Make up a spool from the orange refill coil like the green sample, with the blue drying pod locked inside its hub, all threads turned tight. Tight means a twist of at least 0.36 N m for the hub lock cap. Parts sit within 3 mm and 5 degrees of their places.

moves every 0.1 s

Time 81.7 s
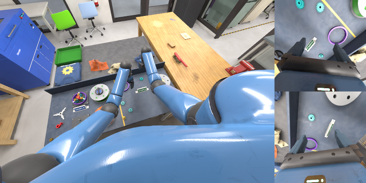C561 R519675403500600500572500431094e535624324 L482675364499600500428500569094e462630287

R516492517 L517492515
R509495510 L510495508
R503497504 L504498503500500500500
hold
hold
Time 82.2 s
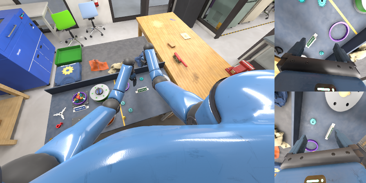C561 R523673407500600500573500431094e537620329 L486673368500600500427500568094e465624292

R500500500500499500500 L500499500
hold
R500500500500500500500
B500499500
B500495500
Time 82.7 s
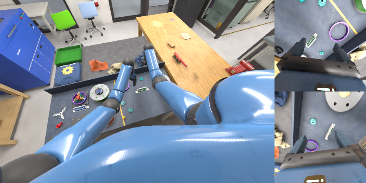C561 R523673407500600500573500432094e537620329 L486673368500600500427500568094e465624292

B499488500
B499480501
B499472501
B498464501
B498458501
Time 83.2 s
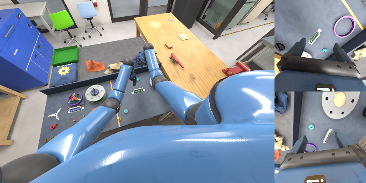C561 R523673408500600500573500432094e536620328 L487673368500600500427500568094e463624292

R503500500 B498453501
B498450501
B497448502
B498446502
B498446502
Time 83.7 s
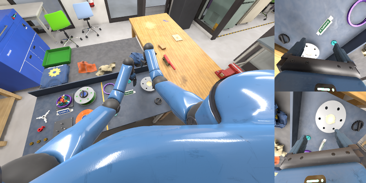C561 R523673407500600500573500432094e535620328 L486673368500600500427500568094e462624291

B498447502
B497449502
B498453501
B498458501
B498465501
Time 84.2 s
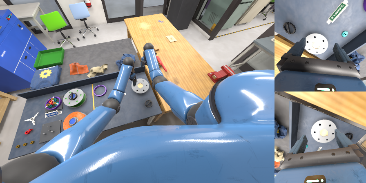C561 R522673407500600500573501432094e534620328 L486673368499600500427500568094e462624291

B498471501
B499479501
B500487500
hold
hold
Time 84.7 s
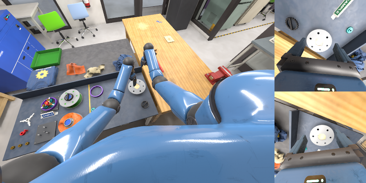C561 R522673407500600500573501432094e536620328 L486673368499600500427500568094e464624292

hold
hold
hold
hold
hold
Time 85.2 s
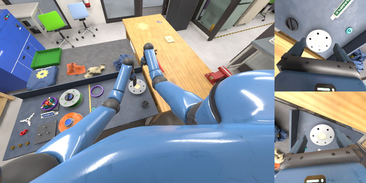C561 R523673407500600500573500432094e537620329 L486673368500600500427500568094e464624292

hold
hold
hold
hold
R500503500e500503500 L500503500e500503500
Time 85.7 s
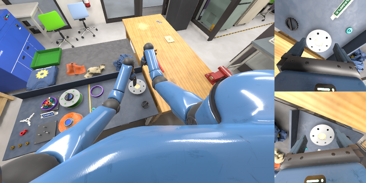C561 R523673407500600500573500432094e538620329 L486673368500600500427500568094e465624292

R501509500e500509500 L501509500e500509500
R501516500e500516500 L501515500e500516500
R500521500e500520500 L500521500e500520500
R500525500e500521500 L500526500e500522499
R499524500e500521500 L499525500e500521499
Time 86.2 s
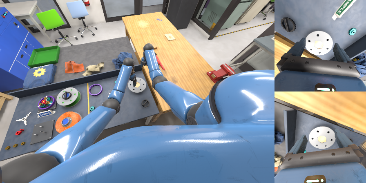C561 R523675407500600500573500432094e537619329 L486675368500600500427500568094e465623292

R500521500e500521500 L500521499e500521500
R500519499e500521500 L500519499e500521500
R500519499e500521500 L500519499e500521500
R500520500e500521500 L500519500e500520500
R500521500e500521500 L500521500e500521500
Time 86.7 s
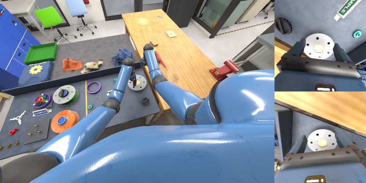C561 R523675407500600500573500432094e537619329 L486674368500600500427500568094e465623292

R500520500e500521500 L500521500e500521500
R500520500e500521500 L500520500e500521500
R500520500e500521500 L500520500e500521500
R500520499e500521500 L500520499e500521500
R500519499e500520500 L500519499e500520500
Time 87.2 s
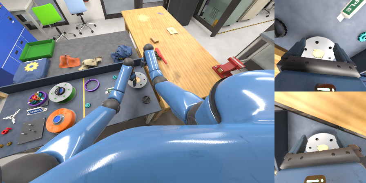C561 R523675407500600500573500432094e537619329 L486675368500600500427500568094e465624292

R500515500e500519500 L500515500e500519500
R500509500e500515501 L500509500e500515501
hold
hold
hold
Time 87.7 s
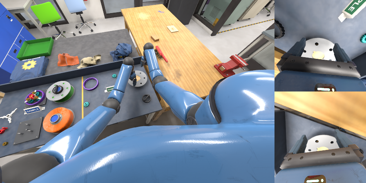C561 R523673407500600500573500432094e537620329 L486673368500600500427500568094e465624292

hold
hold
R493504498 L493504498
R488509497 L487509497
R490516497 L490516497
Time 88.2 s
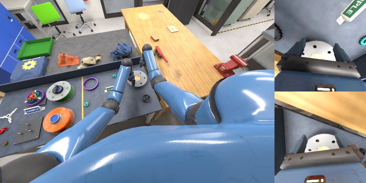C561 R520675407500600500573500432094e536620328 L483675367500600500427500568094e463626291

R496521499 L497522499
R500523499 L500524499
R501521500 L501521500
R499515498 L502515502
R497508496 L503508503
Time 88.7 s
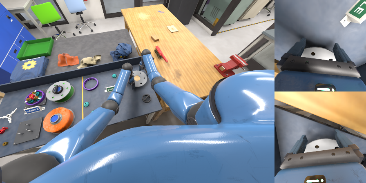C561 R519686406500600500573500432094e535620328 L483686368500600500427500568094e463626290

R495504495 L504503504
R495501495 L505500504
R496500495 L504499504
hold
hold
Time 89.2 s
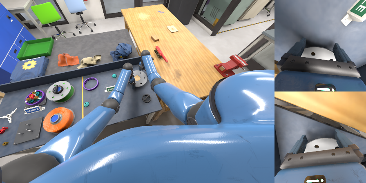C561 R518686406501600502573501432094e535622327 L483687368499600499427500569094e464625292

R496496496 L504493504
R496489495 L504485504
R495476495 L503472504
R493466493499501501500 L500462503502501499500
R486463488499505501500 L488460503502505499500
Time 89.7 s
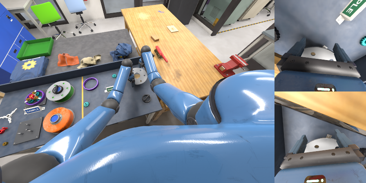C561 R517674405501600502572501430094e535622326 L482675368499600499429499570094e463625292

R478468480498510501500 L474465502501511499500
R469480474498514501500 L462476501501515499500
R463491471499516501500 L455487501501516498500
R459496470499517501500 L452494501500517498500
R457498469499517502500 L453496501500518499500
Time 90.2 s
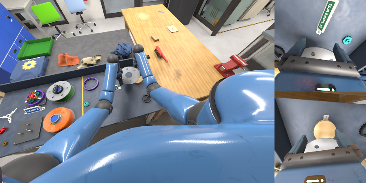C561 R502666392502600501548500412094e529627320 L458667368499600499452500588094e453628291

R456498468499517502500 L454496501501518499500
R456498468499517502500 L455496501501518499500
R454497468500517502500 L456496501500518499500
R453497468500517501500 L457497501500518499500
R452498469500517502500 L458499501500518499500
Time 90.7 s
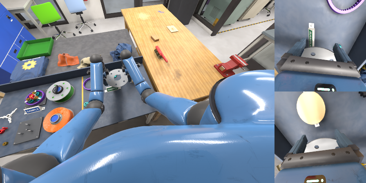C561 R481666376502600500517500401094e520630311 L431666368499600501483499599094e441628291

R451499469500517502500 L460499500500518499500
R451497469500517502500 L462498500499517499500
R451495470501517502500 L464497500499517499500
R451494471501516502500 L465497499499517499500
R450495472501516502500 L466497499499517499500
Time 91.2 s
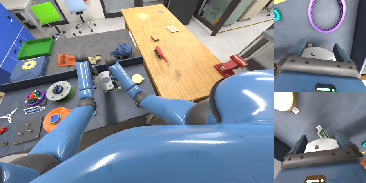C561 R458665360502600499484500401094e510630305 L407665368498600501516499599094e430625292

R450495474501516502500 L468498499499516499500
R452495476501515502500 L471499498499516499500
R458495479502513502500 L476500498499513499500
R465496484502510502500 L483500497498511499500
R474496490501507502500 L490499497498508499500
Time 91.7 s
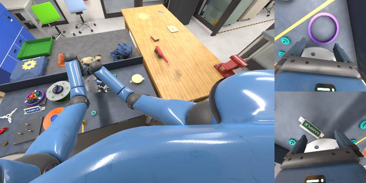C561 R438665348503600499461500408094e499625301 L392664368499600502539499592094e422620294

R483496495501504502500 L497500497498505499500
R489496499 L502501498
L504501497
R495497502502500502500
L506501497
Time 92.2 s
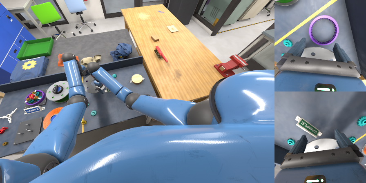C561 R436665347502600499458500409094e497623300 L390664368499600502542499591094e420619294

hold
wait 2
B499501501
B498503503
B498504504
B497505504
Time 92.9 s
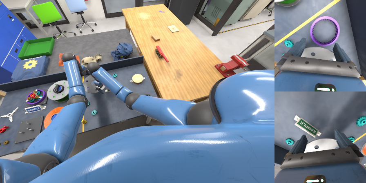C561 R436665347502600499458500409094e497623300 L390664368499600501542499591094e420619294

B497506505
B496507506
B496508507
B495508507
B495508508
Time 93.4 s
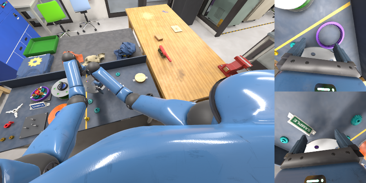C561 R436665347502600499458500409094e497623300 L390664368499600501542499591094e420619294

B495509508
B495509508
B495509508
R495497502 B495509508
B495509508
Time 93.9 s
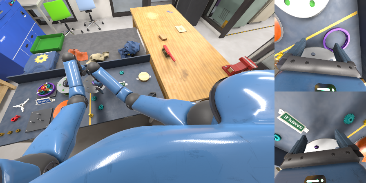C561 R436665347502600499458500409094e497623300 L390664368499600502542499591094e420619294

B496508507
B496507507
B496507506
B496506505
B497505504
